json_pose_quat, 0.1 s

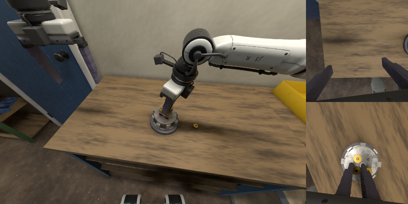R 432 -58 123, 12 16 -98, 78 -62 0, 18. L 463 270 252, 0 0 -100, 0 -100 0, 128. Base. Head 0 46. Camera 150 0 456, 70 0 -72, 0 -100 0
{"right": {"position": [0.432, -0.058, 0.123], "rotation": [0.046, -0.895, -0.434, -0.089], "gripper": 0.018}, "left": {"position": [0.463, 0.270, 0.252], "rotation": [0.001, 1.000, 0.000, 0.000], "gripper": 0.128}, "base": [0.000, 0.000, 0.000], "head": [-0.001, 0.799]}

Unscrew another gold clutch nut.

{"right": {"position": [0.431, -0.058, 0.122], "rotation": [0.051, -0.871, -0.480, -0.087], "gripper": 0.000}, "left": {"position": [0.463, 0.269, 0.252]}, "head": [-0.001, 0.796]}
